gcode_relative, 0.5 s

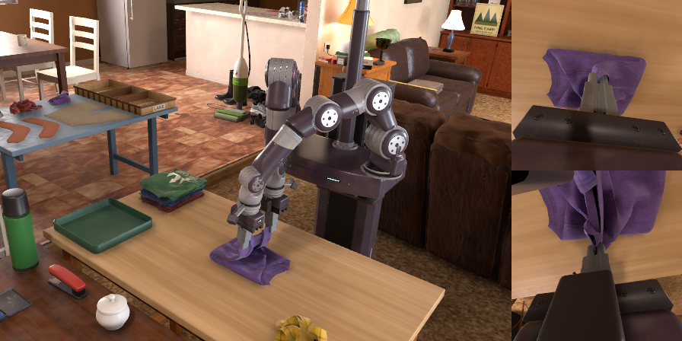R 298 -67 903, 0 0 -100, -6 -100 0, 4. L 434 -76 902, 1 -10 -99, -7 -99 10, 4. Base. Camera 1458 684 1711, -75 -53 -40, -59 80 5

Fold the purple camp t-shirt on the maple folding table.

T1 G91 G1 X1.2 Y0.7 Z1.0 A-0.1 B0.0 C0.0 S4.9
T2 G91 G1 X0.0 Y0.2 Z0.0 A0.0 B0.0 C0.0 S0.0
M100 (base) 1.8 30.5 -0.1
